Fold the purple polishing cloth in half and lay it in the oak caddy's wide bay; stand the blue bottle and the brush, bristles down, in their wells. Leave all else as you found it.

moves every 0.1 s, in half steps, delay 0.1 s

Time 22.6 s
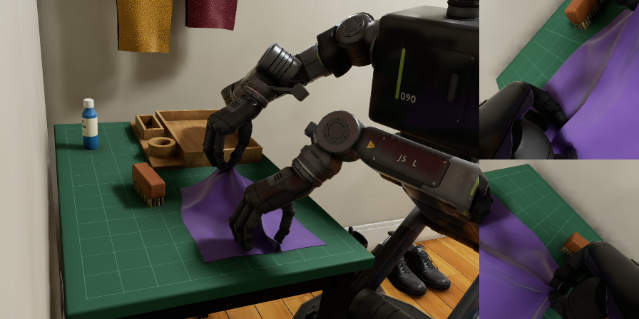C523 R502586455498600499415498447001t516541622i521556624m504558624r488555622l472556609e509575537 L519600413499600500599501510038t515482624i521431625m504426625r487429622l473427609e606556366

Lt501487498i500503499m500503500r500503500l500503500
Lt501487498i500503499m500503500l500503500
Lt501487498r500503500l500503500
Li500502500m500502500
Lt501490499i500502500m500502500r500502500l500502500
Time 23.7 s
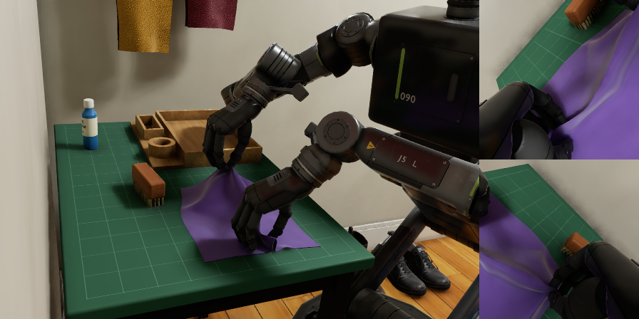C523 R502586455499600499415498447001t516541622i521556624m504558624r488555622l472556609e509575537 L518600413498600499599502510017t515468623i521438624m504434624r487437622l472435610e606557366

Lt501495499i500502500m500502500r500502500l500502500
Lt501494499i500502500m500503500r500502500l500503500
Li500502500r500502500
Lt500496499i500502500m500503500r500502500l500502500
Li500502500m500503500r500502500l500502500
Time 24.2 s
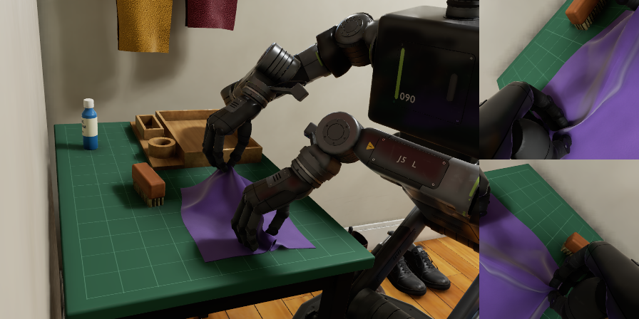C523 R502586455499600499415498447001t516541622i521556624m504558624r488555622l472556609e509575537 L518600413498600499599502510008t516462622i521441624m504436625r487440622l472439610e606557366

Lt500497500i500502500m500503500r500502500
Lt500498500m500504500
Lt500498499i500503499r500502500l500501500
Lt500498499m500505499r500502500l500502500
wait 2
L504502500
L504500500
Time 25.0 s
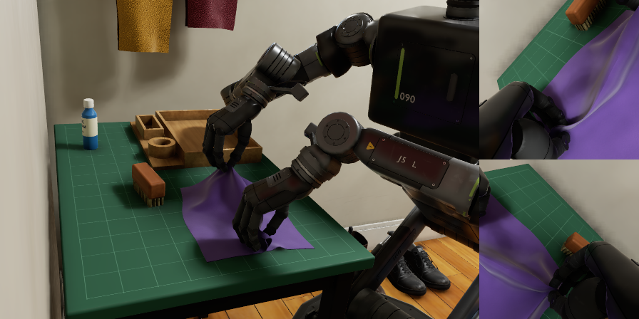C523 R502586455499600499415498447001t516541622i521556624m504558624r488555622l472556609e509575537 L518600413498600499599502510002t516459621i521444624m504439624r487444622l472442610e606557366

hold
Lt500499500i500502500
Lr500501500l500501500
Lt500498500m500501500
L503500501r500501500
Li500502499m500501500r500501500l500501500
Lt500497499i500503499m500501500r500501500
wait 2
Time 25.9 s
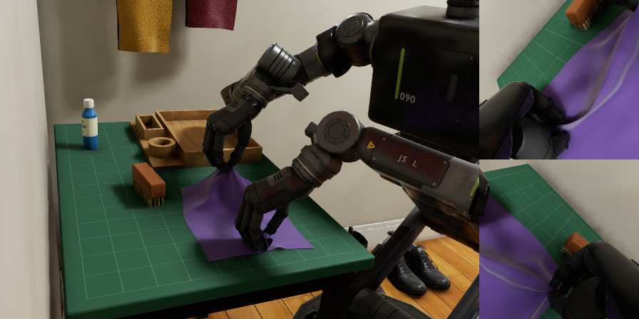C523 R502586455498600499415498447001t516541622i521556624m504558624r488555622l472556609e509575537 L518600413498600499599502510000t516458622i521444624m504442624r487445622l472443610e606557366

L502486499l500501500e495482496
L503470501r500501500
L503452501
L505448502
L504448500
L504460500
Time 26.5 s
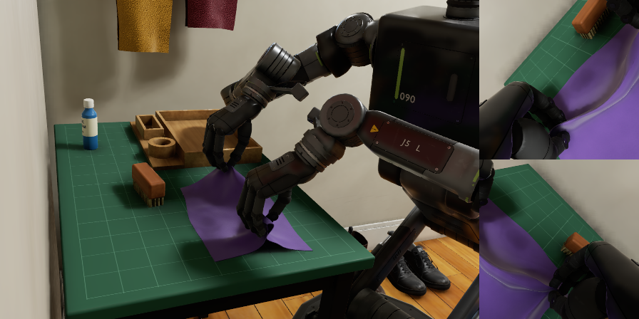C523 R502586455499600499415498447001t516541622i521556624m504558624r488555622l472556609e509575537 L519591413498600499599502510000t516458621i521444624m504442624r487446622l472444609e605551365

L502476499m500501500
hold
hold
hold
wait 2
R503478501e485484490 L503480501
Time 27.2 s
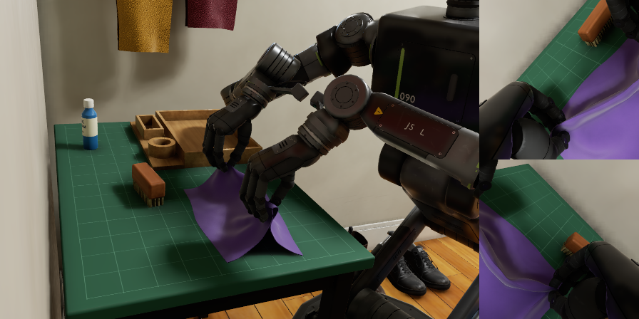C523 R502586455499600499415498447001t516541622i521556624m504558624r488555622l472556609e509575537 L519586413498600499599502510000t516458621i521444624m504443624r487446622l472444609e605549365

R503454501e471462484 L501456502
R496428505500498500500e456430490 L499428507500498500500
R489418513500496500500e452404508 L495416516
R473414531500494500500e459388541 L484414534500496500500
R459424546502490499500e479398569 L475424550500492500500
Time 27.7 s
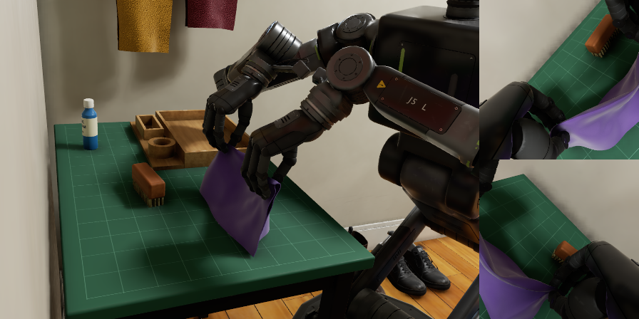C523 R500572456498600499416498446001t516541622i521556624m504558624r488555622l472556609e500558539 L518571415498600499599502511000t516458621i521444624m504443624r487446622l472444609e599540366

R441440562502486499500 L466440571500490500500
R433456573500482500500 L459454582499488498500e422454566
R427466579499480498500 L455468589499488498500e424458574
R425468580500480500500e540460590 L456470590500488500500
R426468577500482500500 L458470589500488500500e437450585
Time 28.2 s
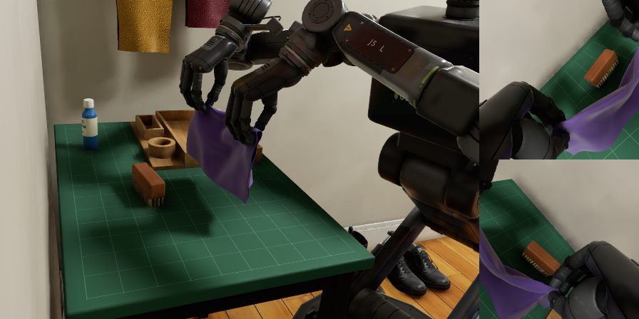C523 R484559473500600500424500435001t516541622i521556624m504558624r488555622l472556609e506543562 L508559434499600499598501520000t516458621i521444624m504443624r487446622l472444609e581530382

R430470575502482499500 L457470588502488499500e445426587
R440472565500484500500 L463474573500490500500e464414575
R453482551500488500500 L472482557501492502500e476422564
R473490529501492502500 L485488531501494502500
hold
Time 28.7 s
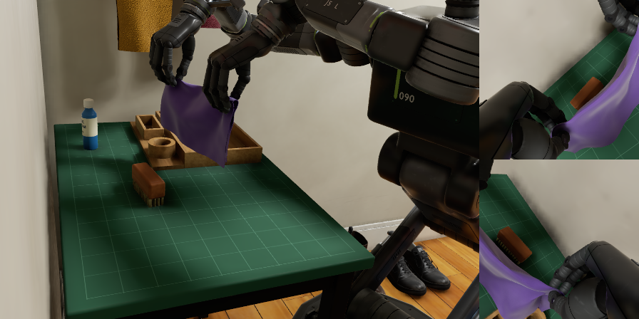C523 R468552488500600500434500425001t516541622i521556624m504558624r488555622l472556609e512536572 L498552452500600499596500529000t516458621i521444624m504443624r487446622l472444609e572514398

hold
R504500498 L504500498
hold
hold
hold
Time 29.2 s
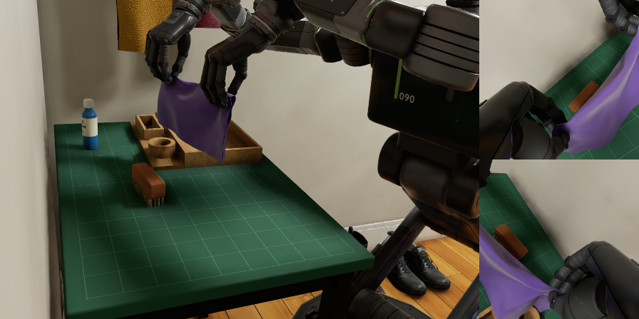C523 R468552489500600500434500425001t516541622i521556624m504558624r488555622l472556609e512536572 L497552452500600500596500529000t516458621i521444624m504443624r487446622l472444609e572514398

L503500501
hold
hold
hold
B501496491
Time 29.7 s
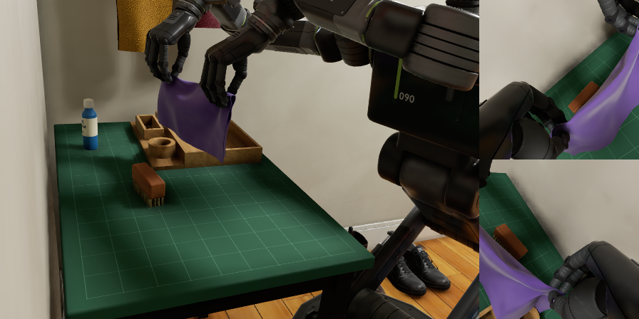C523 R468552489500600500434500425001t516541622i521556624m504558624r488555622l472556609e512536572 L497552453500600500596500529000t516458621i521444624m504443624r487446622l472444609e572514398

B502490475
B504482457
B505476444
B505473436
B505473437
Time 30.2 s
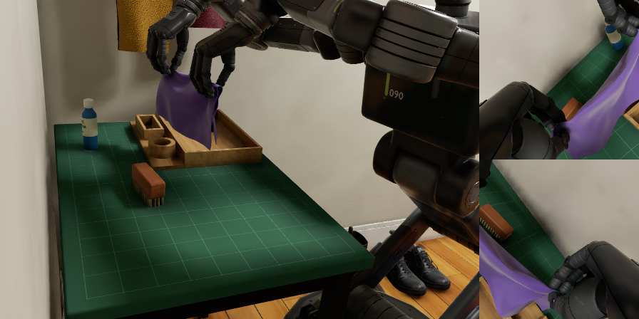C523 R463552514500600501425500434001t516541622i521556624m504558624r488555622l472556609e520536595 L488552475500600500599500516000t516458621i521444624m504443624r487446622l472444609e551514414

B504476444
B503482455
B502491473
hold
hold
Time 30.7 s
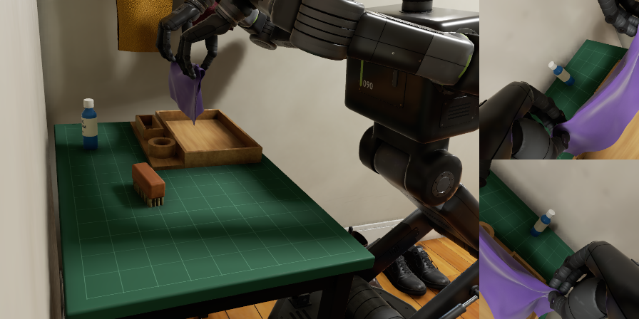C523 R462553549500600499415500447001t516541622i521556624m504558624r488555622l472556609e527537612 L480552505500600499600500500000t516458621i521444624m504443624r487446622l472444609e536514426

hold
hold
hold
hold
hold
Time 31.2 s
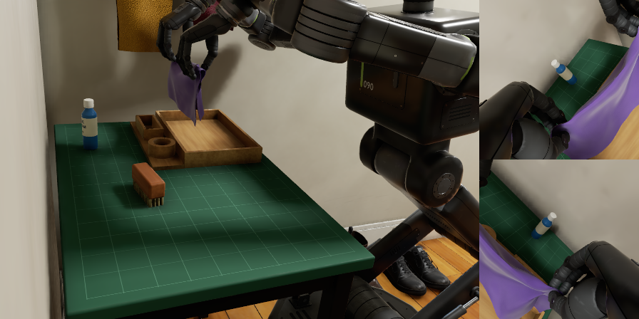C523 R463552545499600501416500446001t516541622i521556624m504558624r488555622l472556609e527538611 L481552502500600500600500501000t516458621i521444624m504443624r487446622l472444609e537514425

hold
hold
R501500497
R501504497 L502508499
R498522496 L499526498e497494527
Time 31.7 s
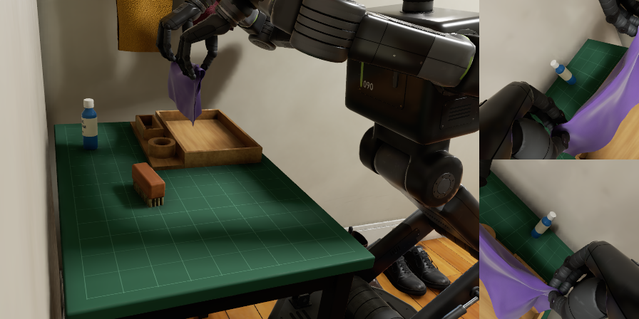C523 R463552545499600500416500447001t516541622i521556624m504558624r488555622l472556609e527537611 L481552502500600500600500501000t516458621i521444624m504443624r487446622l472444609e537514425

R494546494 L496548497e497494527
R488566495 L490566494e495512523
R488572495500502500500 L487574493502502499500e490538524
R493574495 L491574496e488552525
R504568498 L504568498
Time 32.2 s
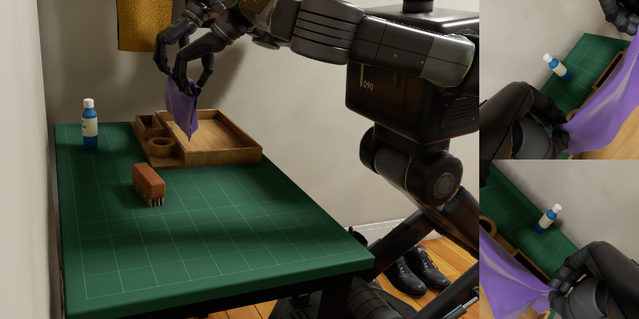C523 R461565545500600500415500447001t516541622i521556624m504558624r488555622l472556609e530538613 L478565501500600500600500500000t516458621i521444624m504443624r487446622l472444609e536520425

R523558505 L525558509
R543552511 L543554513
R551550513 L553552517
R551550513 L552550515e495534532
R552552515 L553552517e496550534
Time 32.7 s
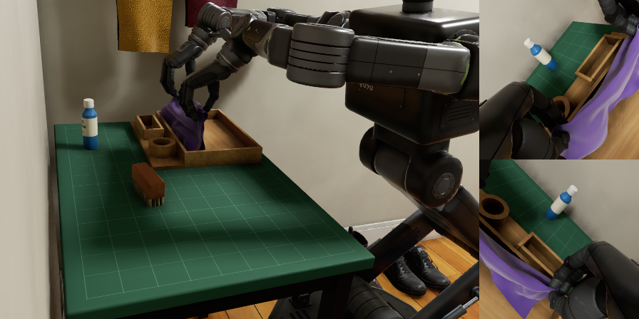C523 R469580548499600500415500447001t516541622i521556624m504558624r488555622l472556609e540526619 L487580505500600500600500500000t516458621i521444624m504443624r487446622l472444609e536528425

R553550517 L551550518e497560536
R552552515 L551552518e499568535
R549550514 L550548516e502566537
R548548512 L549546514e504558537
R543538511 L542536514e504548537
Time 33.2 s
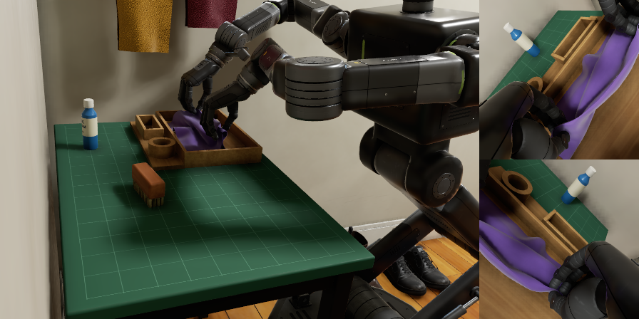C523 R480591553499600500415500447001t516541622i521556624m504558624r488555622l472556609e547513620 L498591509500600500600500500000t516458621i521444624m504443624r487446622l472444609e537543428

R533528507 L530528509e503538535
R523518504499498498500 L519518505e504528532
L509508500e501512527
hold
hold
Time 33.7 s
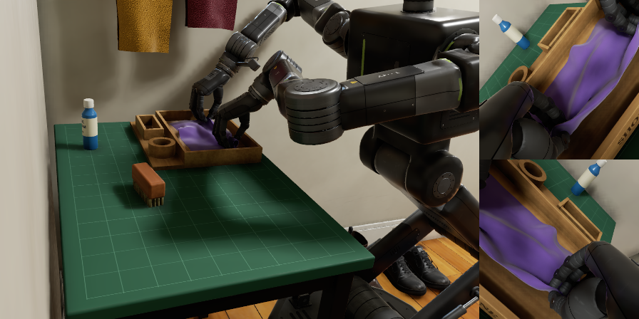C523 R485595555500600500416500447001t516541622i521556624m504558624r488555622l472556609e549510621 L503596512500600500600500500000t516458621i521444624m504443624r487446622l472444609e538550429

L501502497
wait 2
R503504494
R502506492 L498504496
L497504495
hold
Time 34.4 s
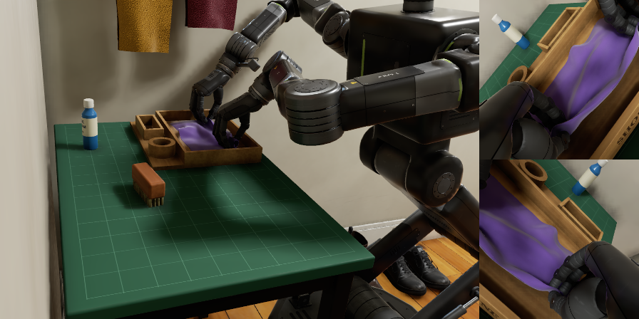C523 R485596555500600500416500446001t516541622i521556624m504558624r488555622l472556609e549511621 L503596511500600500600500500000t516458621i521444624m504443624r487446622l472444609e538550429

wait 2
R504502495 L504502498
R507502496 L506502499t500498500
R508504498 L507502501t500500501i499502500
R508504498t500502500 L507502501m500499501
R508504498t500499500i499500500m500501500r500502500l500502500 L507502501t500502501i499500500m500498501r500498500l500498500
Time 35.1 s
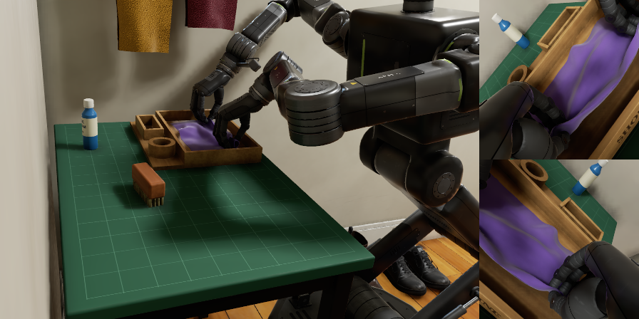C523 R486596555500600500415500447001t516541622i521556624m504558624r488555622l472556609e550510621 L504596512500600500600500500000t516459622i521444625m504443624r487446622l472444609e538550429

R508502498t499493502i500504501m500504501r500506500l500506500 L507502501t500506501i500497500m500497501r500494500l500495500
R508504498t499489502i500508501m500506501r500508500l499509500 L507502501t499511502i501492501m500493501r500489500l500493500
R508504498i500506501r500507500l500507500 L506502499t499507501i501495501m500497500r500494500l501494500
R508502498t500492501i500506501m500505501r500507500l501506500 L505500497t500508501i500493501m500495500r500493500l501493500
R505494497t500496501i500503501m500503501r500504500 L504494498t500502500i500498500m500499500r500498500l500496500
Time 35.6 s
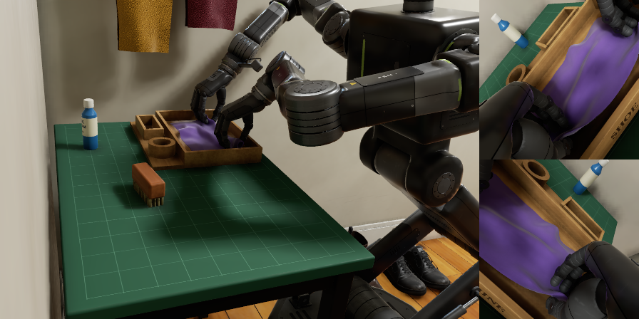C523 R488596555500600500416500446017t515531624i521563625m504563625r488563622l472565609e551509621 L505596512500600500600500500015t515468624i521438626m504437625r487437622l473437610e538550430

R502470495t500495500i500504500m500504500r500505500l501505500 L498470496t500506500i500494500m500495500r500495500l500494500
R498446492t500498500i500502500m500502500r500502500l500502500 L495444496t500502500i500499500m500498500r500499500l500498500
R495432491t500496500i500504500m500504500r500504500l500504500 L493430495t500505500i500495500m500495500r500495500l500495500e485448522
R494436489 L493434495t500504500e485430522
R495460491 L495458496e488442523
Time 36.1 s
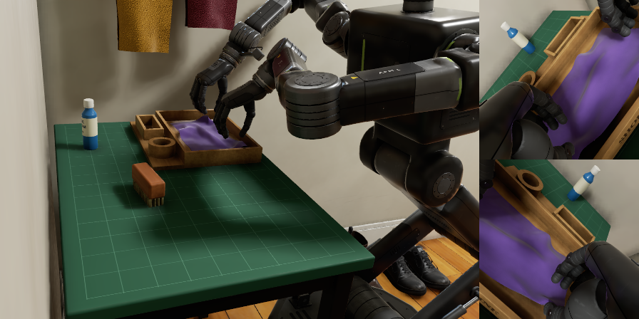C523 R487584555500600500415500447029t515525624i521569626m504569626r488570622l473571609e554500619 L505585512500600500600500500028t515474624i521432626m504432625r487431622l472429610e536542429

hold
R502504495 L501502497
hold
hold
R486488483500502500500t500495500i500504500m500504500r500504500l500505500 L513480495e495478523
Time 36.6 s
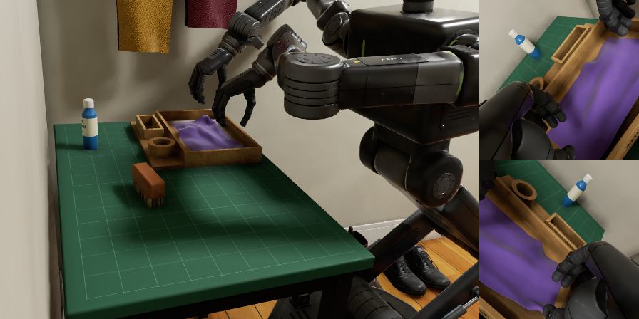C523 R486581555500600500415500447031t515524624i521570626m504570626r488571622l473572609e555498618 L504581512500600500600500500031t515477624i521430626m504430625r487429622l472428610e536538429

R467476470500506500500t500498500i500502500m500502500r500502500l500502500e476532506 L530460493e493444520
R444470449500508500500t500494500i500506500m500506500r500506500l500506500 L560458489e495418519
R430478436502510499500t500490500i500510500m500510500r500510500l500509500 L584472486e498420517
R428486435500510500500 L582490487e499438523
R434490447500510500500r500505500e424684474 L562498489e499462528
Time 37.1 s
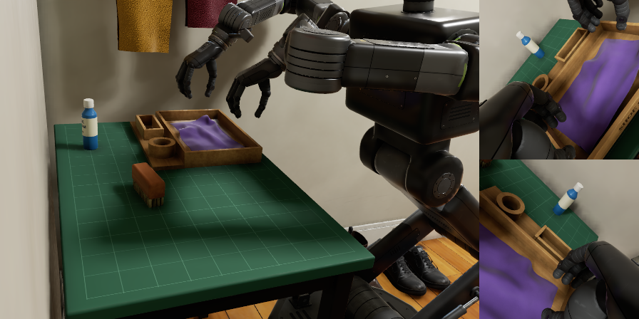C523 R475575546500600500412500452050t515515625i521580626m504580626r488580622l472582610e540524619 L517573510500600500600500500032t515477624i521430626m504430625r487429622l472428610e536523428

R439490451500510500500e426650449 L548502492
R431486442501510502500 L530502493
R422486433501512502500 L515502494
R415486428502512499500
R412486427502512499500
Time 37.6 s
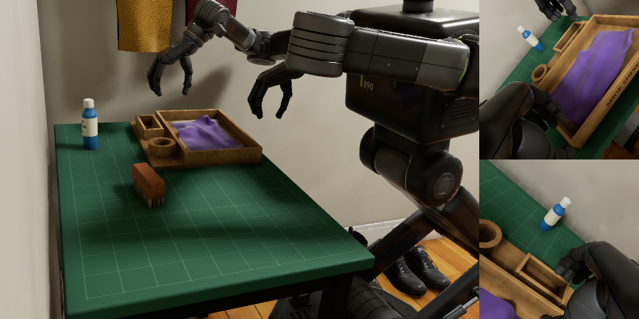C523 R458571533500600500408500460056t515511624i521582626m504583626r488583622l472584610e518555598 L525573509500600500600500500032t515477624i521430626m504430625r487429622l472428610e535521428

R412484427500512500500
R410484428501514502500
R411484430501514502500
R412486432501514502500
R413488434499512503500
